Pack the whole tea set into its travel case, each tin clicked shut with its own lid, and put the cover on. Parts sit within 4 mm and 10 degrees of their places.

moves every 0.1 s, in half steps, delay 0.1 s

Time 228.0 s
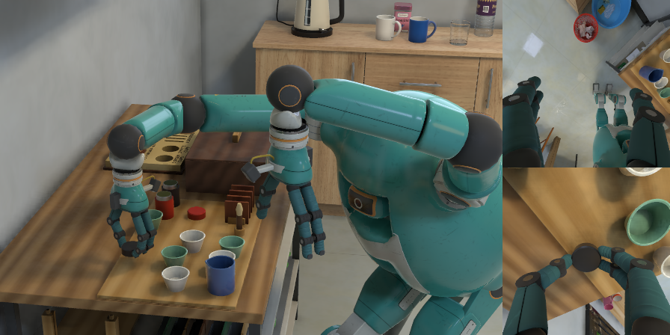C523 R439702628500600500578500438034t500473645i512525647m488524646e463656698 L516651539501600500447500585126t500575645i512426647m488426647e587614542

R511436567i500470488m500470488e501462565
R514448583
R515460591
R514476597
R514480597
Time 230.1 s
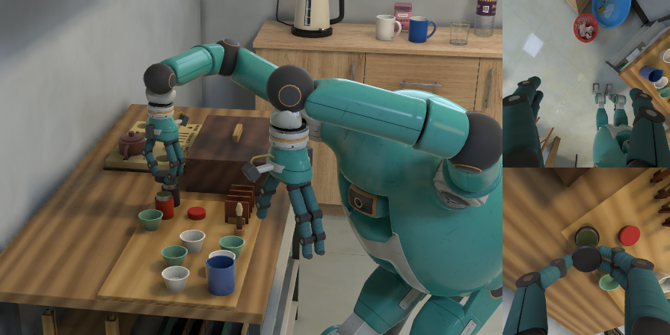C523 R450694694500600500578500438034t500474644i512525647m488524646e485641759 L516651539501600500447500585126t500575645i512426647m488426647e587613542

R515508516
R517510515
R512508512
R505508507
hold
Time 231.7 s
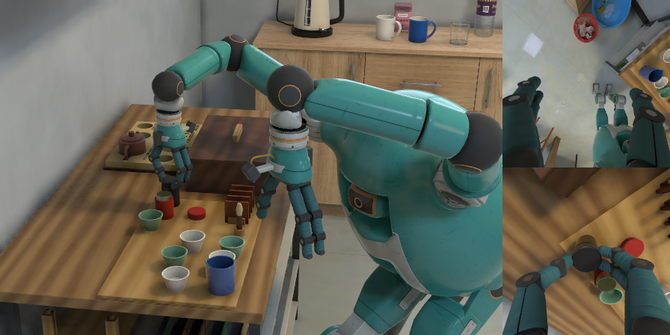C523 R453700698499600500578500438034t500474644i512525647m488524646e490639763 L516651539501600500447500585126t500575645i512426647m488426647e587613542

hold
hold
R500510500
R500516500
R500518500
R500524500
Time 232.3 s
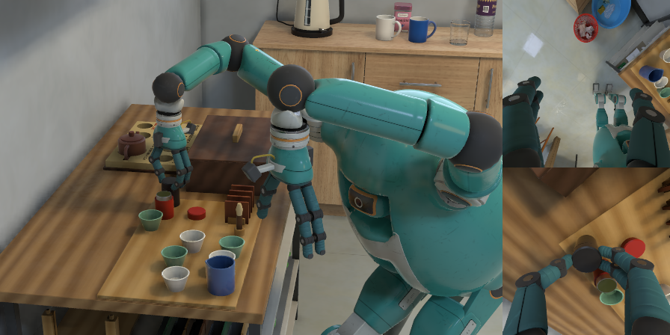C523 R453701698499600500578501438034t500474644i512525646m488524646e490639763 L516651539500600500447500585126t500575645i512426647m488426647e587613542

R500528500
R500530502
R500532502
R500530502
hold
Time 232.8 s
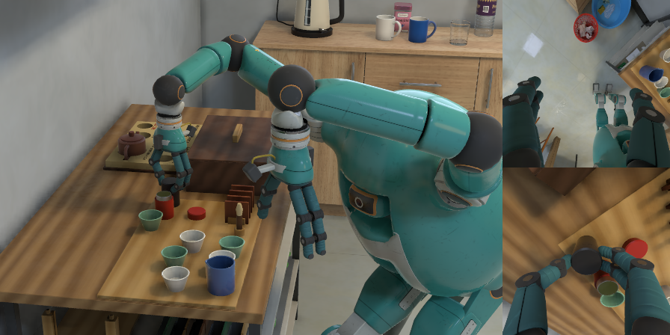C523 R453702697499600499578501438033t500474644i512524646m488524646e490639763 L517651539500600500447500585126t500575645i512426647m488426647e587613542

R500528502
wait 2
R500504500
R500478500500500500500
R500452500
R502432500
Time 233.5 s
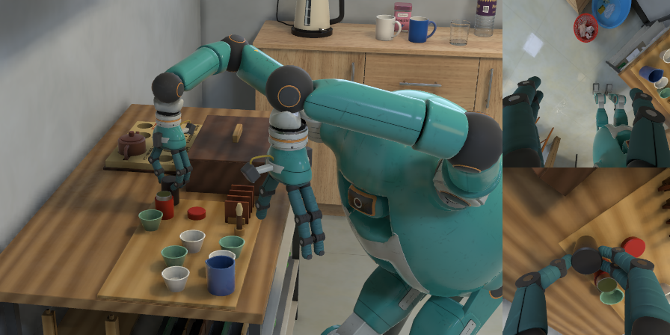C523 R453697698499600499578500438034t500474644i512525647m488524646e490638763 L516651539501600500447500585126t500575645i512426647m488426647e587613542

R502422500
R500420500
R498430500
R500446500
R500462500
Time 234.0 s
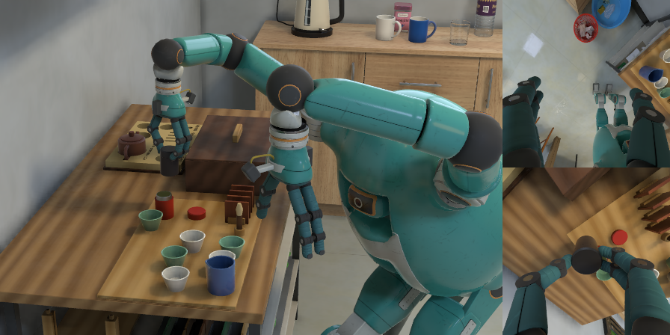C523 R453678697498600499578501438034t500474644i512525647m488524646e489637762 L516651539501600500447500585126t500575645i512426647m488426647e587613542

R500478500
R500490498
hold
R500500500
hold
B500500499
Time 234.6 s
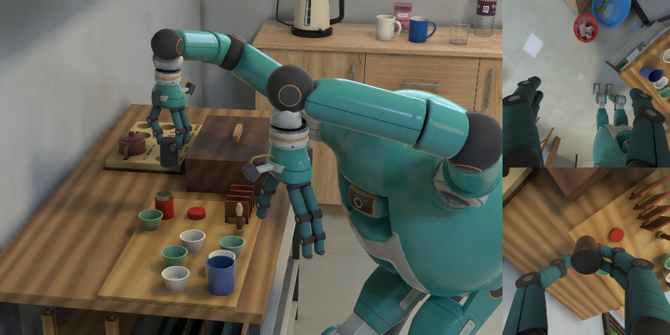C523 R453675697498600499578501438034t500474644i512525647m488524646e488638761 L516651539501600500447500585126t500575645i512426647m488426647e587613542

B498496492
B493489479
B488481464
B484475452
B481471444
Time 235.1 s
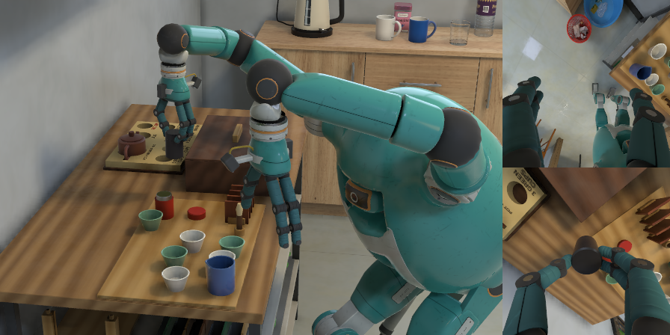C523 R457675720498600500572501430034t500474644i512525647m488524646e498638780 L504651556501600500456500590126t500575645i512426647m488426647e575613552

B480470441
B480471441
B482474446
B485477455
B489483467
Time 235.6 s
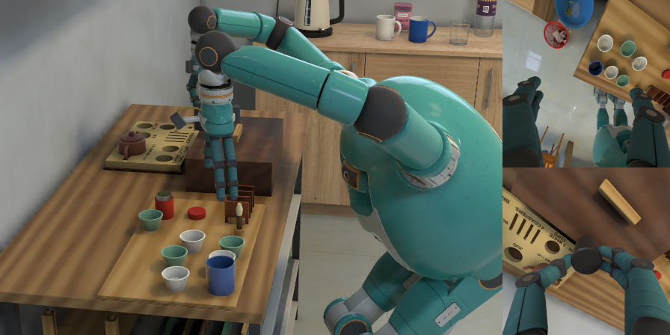C523 R472675767498600499555501417034t500474644i512525647m488524646e525637816 L484650597501600500475501597126t500575645i512426647m488426647e552613577

B494491481
hold
hold
hold
hold
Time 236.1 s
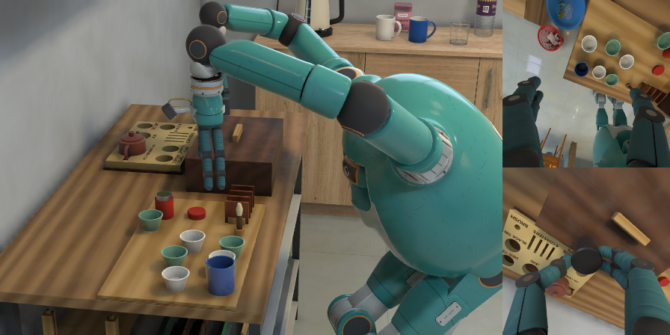C523 R475675773498600500553501415034t500474644i512525647m488524646e530638821 L481651602501600500479500598126t500575645i512426647m488426647e549613581

hold
hold
hold
R493500509500502500500
R484500523
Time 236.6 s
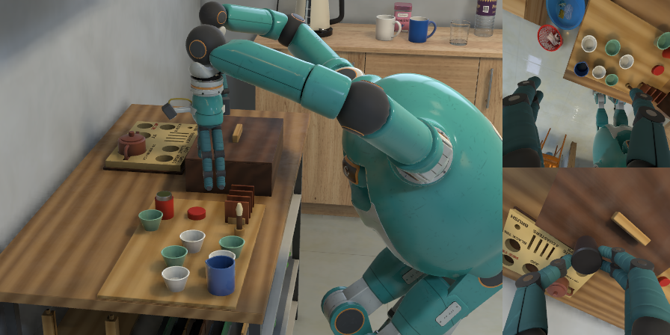C523 R475675773498600500553501415034t500474644i512525647m488524646e529638821 L481651602501600500479500598126t500575645i512426647m488426647e549613581

R474500539500504500500
R464500551500508500500
R454500562500510500500
R447502574500510500500
R444504576502510500500
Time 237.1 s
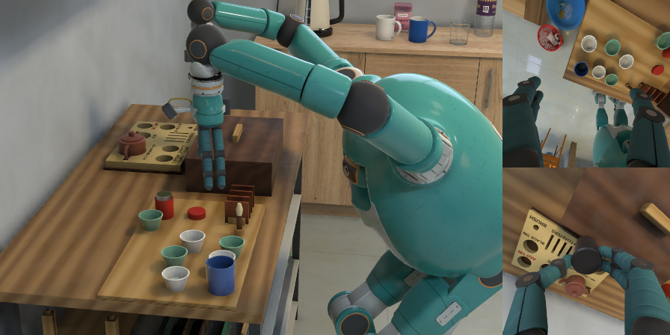C523 R464675788499600499546500411034t500474644i512525647m488524646e528639821 L481651603500600500479500598126t500575645i512426647m488426647e549613581

R444506578502510500500
R444510576500510502500
R446516576500510502500
R445524574502510502500
R447532572502510500500
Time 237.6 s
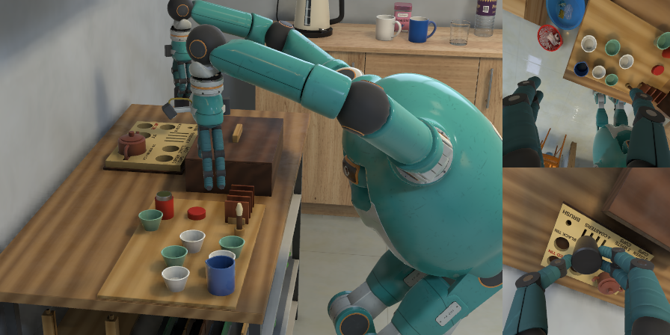C523 R448679809499600499538500407034t500474644i512525647m488524646e520643817 L481651603500600500479500598126t500575645i512426647m488426647e549613581

R453542561502510500500
R464550549502510502500
R477550530502508502500
R487544516502506502500e496508499
R495532507500504502500
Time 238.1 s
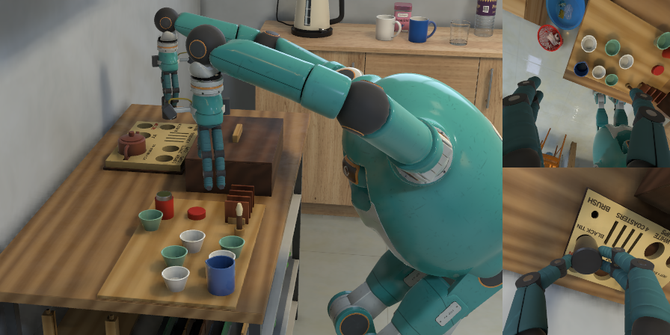C523 R440691821499600500530500405034t500474644i512525647m488524646e513648813 L481651603500600500479500598126t500575645i512426647m488426647e549613581

R498520502
hold
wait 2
R500500500
hold
R498504498
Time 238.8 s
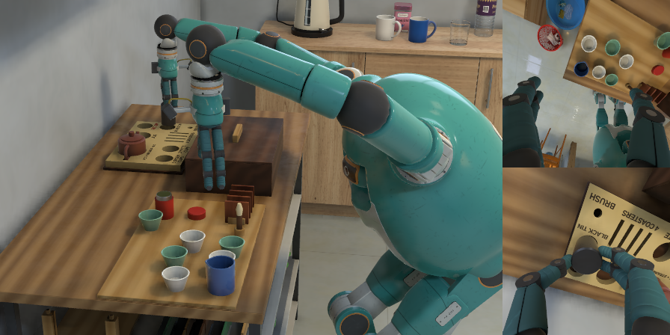C523 R439694821498600500529501404034t500474644i512525647m488524646e514649814 L481651603501600500479500598126t500575645i512426647m488426647e549613581

R495506497
R496508499
R496508499t500535484i500470487
R498508500
R500510500
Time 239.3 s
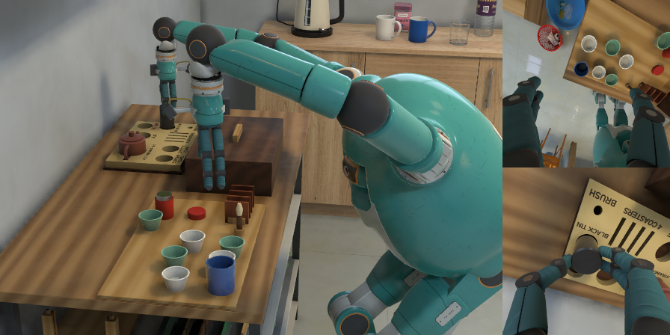C523 R438697821498600500529501404034t500474644i512525647m488524646e513650814 L481651603501600500479500598126t500575645i512426647m488426647e549613581

R500510500
R500508500
R500508500
R500510500
R500510500
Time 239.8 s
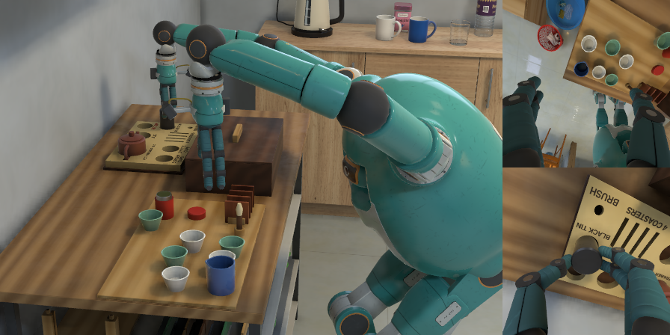C523 R438699821498600500529501404034t500474644i512525646m488524646e513651814 L481651603501600500479500598126t500575645i512426647m488426647e549613581

R500510500
R500510500
R500508500
R500504500
hold
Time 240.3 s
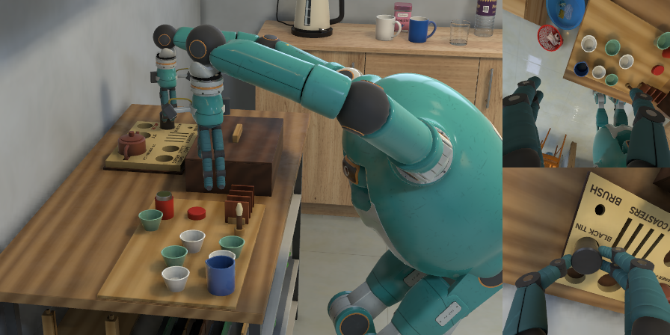C523 R438701821498600500529501404034t500474644i512525646m488524646e513651814 L481651603501600500479500598126t500575645i512426647m488426647e549613581

hold
Rt500519494i500484495m500484495
R500500500t500501500i500499500m500499500
Rt500499500i500501500m500501500
R500500500t500498500i500503500m500503500
R500498500t500498500i500504500m500504500
R500492500t500493500i500509500m500509500
R500478500t500483500i500517500m500517500
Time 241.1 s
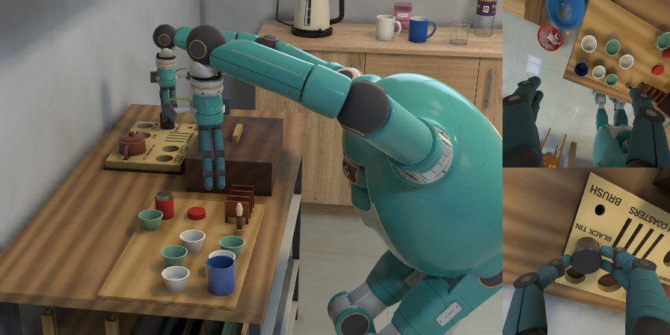C523 R438701821498600500529501404042t500470645i512529647m488528646e513651814 L481651603501600500479500598126t500575645i512426647m488426647e549613581

R501464496500502500500t500477500i500522500m500523500
R507452481500510500500t500478500i500522500m500523500
R513444459500520500500
R526452427500530500500
R536468399500536500500t500498500
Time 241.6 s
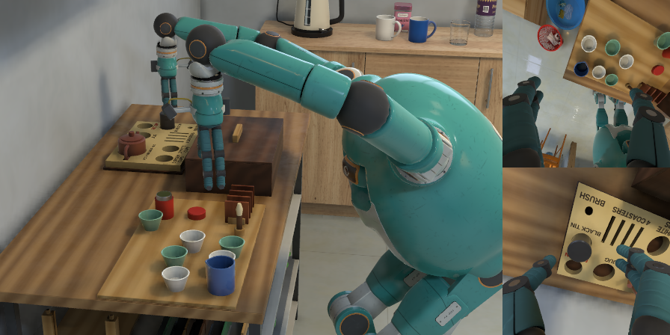C523 R440691816498600500522501402093t500444645i512554647m488554647e514648814 L481651603501600500479500598126t500575645i512426647m488426647e549613581

R540484386500538498500e520480509
R541492384500540498500e509486503
R543496381498540498500
R541500384498540498500
R543502379498540498500
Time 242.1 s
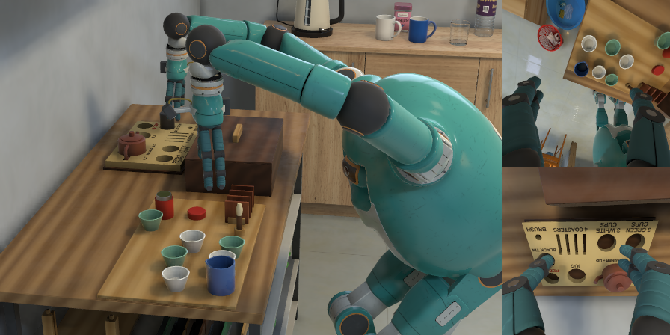C523 R451686786498600502486502401098t500442645i512557647m488557647e518645816 L481651603501600500479500598126t500575645i512426647m488426647e549613581

R543502379498540500500
R541500384498540500500
R541500382498540498500
R541500382498540498500e450506454
R541502382498540498500
